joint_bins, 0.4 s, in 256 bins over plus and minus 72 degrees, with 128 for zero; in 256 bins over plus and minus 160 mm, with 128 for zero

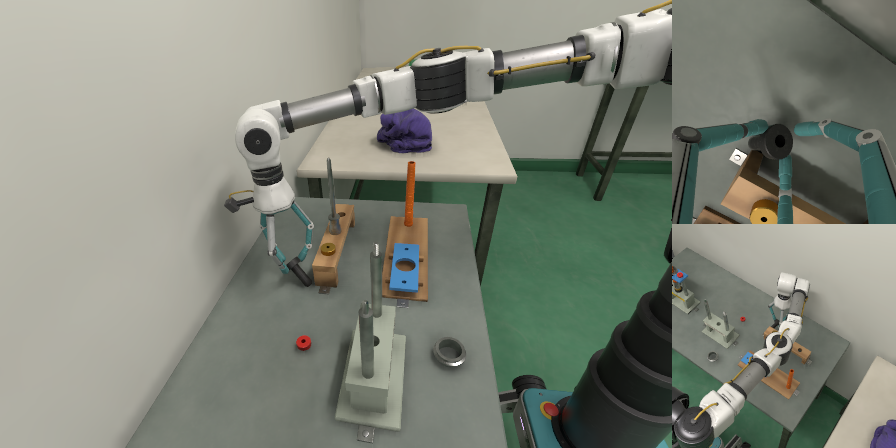R joints 84 11 -88 30 -92 85 -70, 727 -89 50, -5 3 -100, -1 -100 -3, 37, tips 0 -27 200, 17 10 199, -22 15 200. Torso joints 334. Base. Camera 489 481 560, 17 -80 -57, -98 -16 -7

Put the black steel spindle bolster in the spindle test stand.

130 129 128 130 128 130 129 32 128 128 128 128 128 128 127 127 128 128 128 128 128
